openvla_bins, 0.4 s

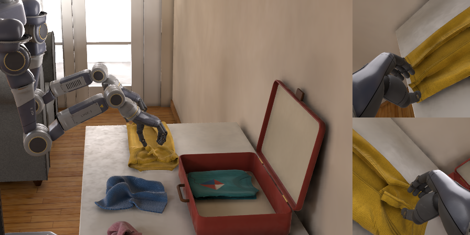R -90 88 2031, 10 92 38, 94 -21 26, 38, tips 15 21 125, 21 73 125, 4 73 125, -12 74 122, -28 76 110. L -175 2 2299, 10 93 36, -99 14 -7, 39, tips 15 -20 124, 21 -74 125, 4 -74 125, -13 -75 122, -28 -76 109. Base. Camera 858, 2 -94 -35

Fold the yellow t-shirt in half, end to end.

125 115 124 141 144 99 128 128 125 128 128 131 128 128 130 128 128 131 128 128 131 128 131 115 123 133 139 95 132 128 131 128 128 125 128 128 125 128 128 125 128 128 125 128 128 128 128
